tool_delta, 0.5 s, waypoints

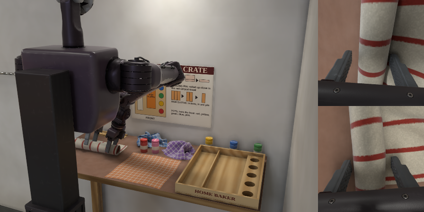R -244 640 1439, -32 94 12, 37 0 93, 63. L -362 639 1485, -19 85 -48, 32 52 79, 60. Base. Camera 672, 0 28 96, 100 0 0

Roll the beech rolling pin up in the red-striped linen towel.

R501501500500501501500 L501497486480500500501 B500499500
